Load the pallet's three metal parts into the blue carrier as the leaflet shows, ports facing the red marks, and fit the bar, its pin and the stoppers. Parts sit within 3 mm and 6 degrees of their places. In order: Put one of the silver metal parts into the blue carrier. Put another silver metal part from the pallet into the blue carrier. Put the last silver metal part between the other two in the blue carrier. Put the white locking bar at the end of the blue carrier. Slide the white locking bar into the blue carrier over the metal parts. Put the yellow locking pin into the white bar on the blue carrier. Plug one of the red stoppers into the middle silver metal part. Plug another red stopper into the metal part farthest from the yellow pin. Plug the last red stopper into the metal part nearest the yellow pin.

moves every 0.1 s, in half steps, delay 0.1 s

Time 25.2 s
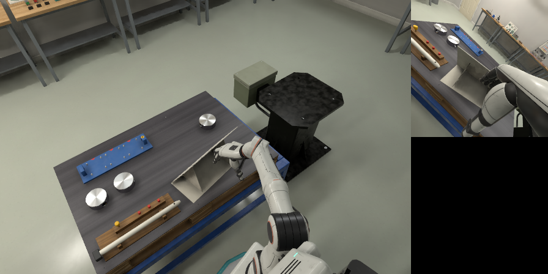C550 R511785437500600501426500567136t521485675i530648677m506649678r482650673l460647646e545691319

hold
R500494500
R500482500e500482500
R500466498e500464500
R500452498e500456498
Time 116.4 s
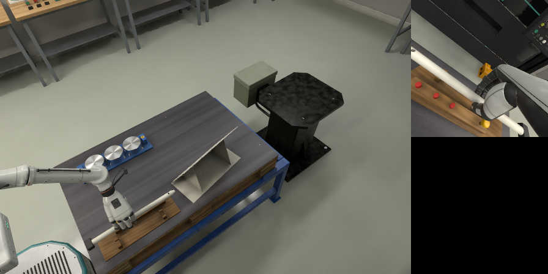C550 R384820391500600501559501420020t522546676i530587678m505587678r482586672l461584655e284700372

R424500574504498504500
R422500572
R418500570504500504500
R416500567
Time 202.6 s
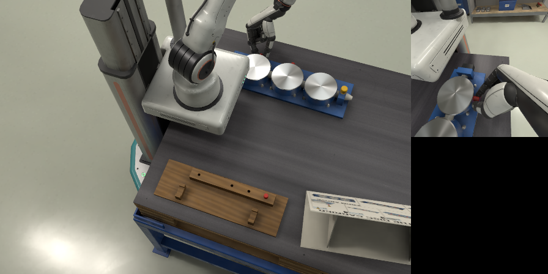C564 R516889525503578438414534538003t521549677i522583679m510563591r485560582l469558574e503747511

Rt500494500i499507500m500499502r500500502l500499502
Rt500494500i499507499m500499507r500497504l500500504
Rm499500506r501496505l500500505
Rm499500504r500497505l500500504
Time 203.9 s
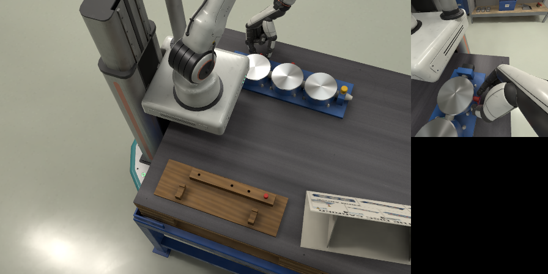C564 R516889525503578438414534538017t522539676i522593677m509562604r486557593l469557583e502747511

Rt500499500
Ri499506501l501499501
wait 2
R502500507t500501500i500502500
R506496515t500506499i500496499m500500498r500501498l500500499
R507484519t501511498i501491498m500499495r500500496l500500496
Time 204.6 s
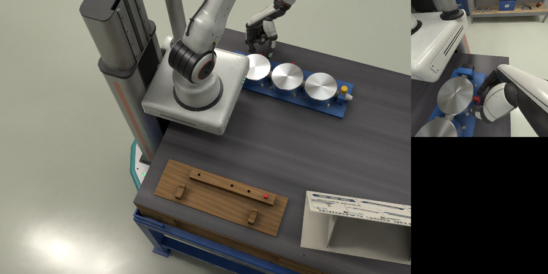C564 R516888525503578438414534539019t521538676i522595678m509562606r486557594l470556584e502747511

R507468516t501513497i501488497r500500496l501501496
R507450511498502499500i501491498m500500495r500500496l501501496
R506442505497504500500t499492502i499507502m499500503r500500503l500500503
R508438494493508499500m499500503r500500503l500498504
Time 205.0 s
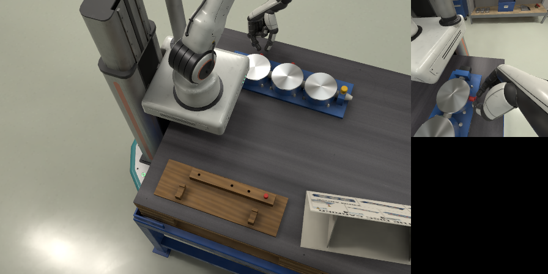C564 R518882529503578437414534539000t522551674i523584675m509561600r486557589l470557580e501745510

R509440479487514500500
R510452466483518502500m500501503r500500502l500500502
R510462459479522501500
R513472453474526500500
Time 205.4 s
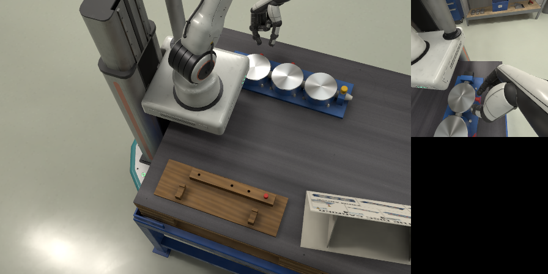C564 R519869525497574432418537544016t521540676i522593678m509561604r486557593l470555584e499740505

R514476452472526500500
R513480451473526501500
R510480451473526501500
R508480450472526500500
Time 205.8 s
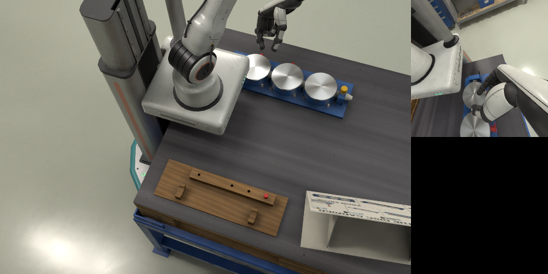C564 R521863515483560422428546552017t521540677i522594678m509562606r486557594l469556585e503741502

R507480451472526500500
R507480451473526501500
R507478451473524501500
R506478453473524501500
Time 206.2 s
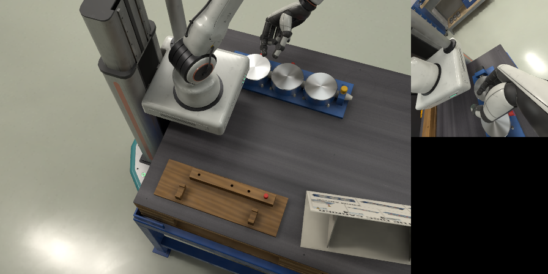C564 R522858504466544417439557555017t521540677i522594678m509562606r486557594l469556585e507742498

R503480453472524503500
R503482450472524503500
R503482450472522503500
R500482450472522505500
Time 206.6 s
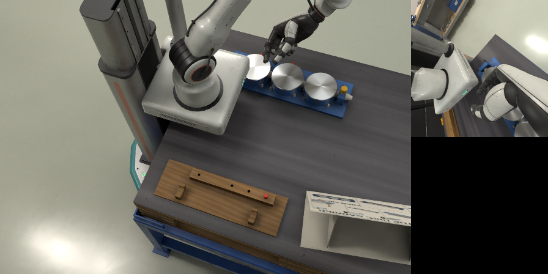C564 R523853493449527418449567554017t521540677i522594678m509562606r486557594l469556585e512743493

R498482449472522505500
R495484449472522505500
R494484448471522507500
R491486448472522508500
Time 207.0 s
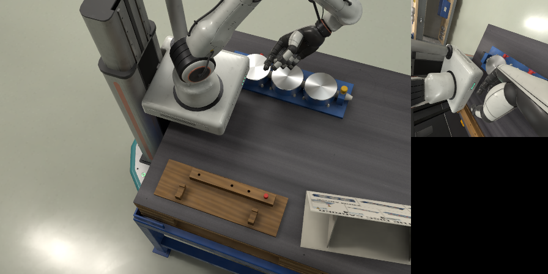C564 R522848482434508425456576547017t521540677i522594678m509562606r486557594l469556585e516745487

R490488453475522508500
R487488453474522509500
R486490454472522508500
R485492459472522508500
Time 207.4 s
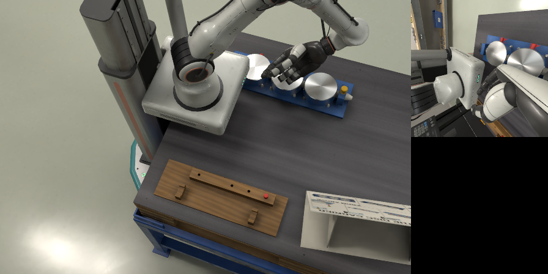C564 R519844472421490439459582539017t521540677i522594678m509562606r486557594l469556585e521747480

R484492463474522509500
R484494466474522509500
R486494470474522507500
R486494473472522505500
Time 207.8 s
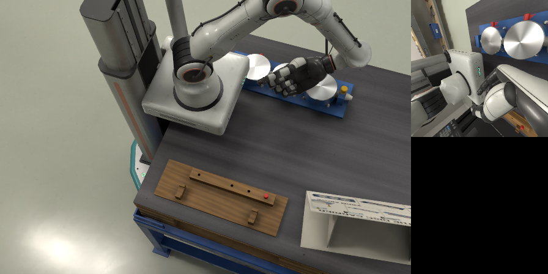C564 R516842465413474458460587529017t521540677i522594678m509562606r486557594l469556585e524749472

R486494476474522507500
R487496478472522508500
R488496483472520505500
R490496484472520505500
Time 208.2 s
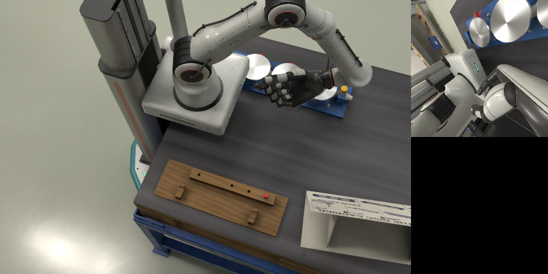C564 R513840461409463481460590517017t521540677i522594678m509562606r486557594l469556585e526751464

R489496485474520507500
R490498487472520508500
R493496486471520507500
R493496486471520507500
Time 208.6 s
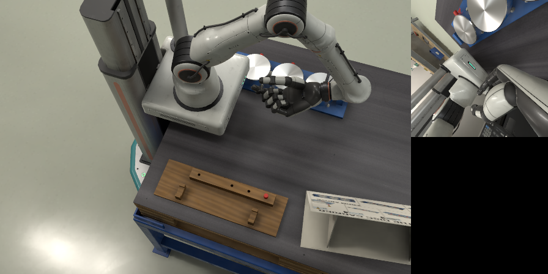C564 R511839459410457504457590504017t521540677i522594678m509562606r486557594l469556585e526751457

R493496486472520508500
R493496486472518508500
R493496486472518508500
R493496486472520508500
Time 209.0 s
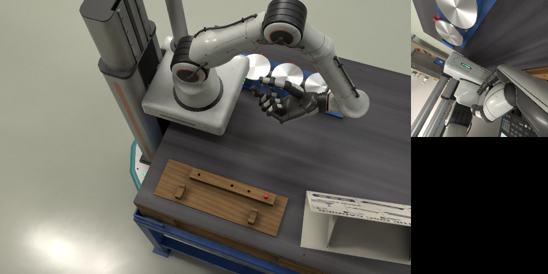C564 R511838457415456528452587491017t521540677i522594678m509562606r486557594l469556585e524751450

R493496484472520508500
R493496484472518508500
R491496482473518511500
R490496481473520511500
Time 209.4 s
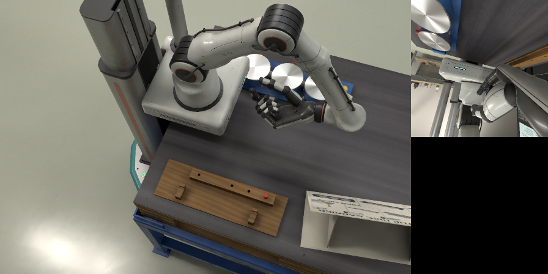C564 R510838455424459551444581481017t521540677i522594678m509562606r486557594l469556585e521749444

R491494480473520511500
R491494477474520512500
R488494474474520512500
R485494472474520512500
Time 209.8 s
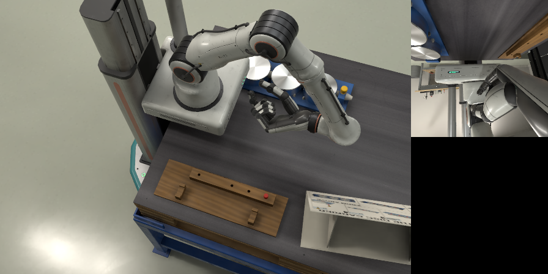C564 R509837452437466570434571475017t521540677i522594678m509562606r486557594l469556585e516747438

R485494472474520512500
R483494470477522512500
R478494466477522512500
R475494464477522512500
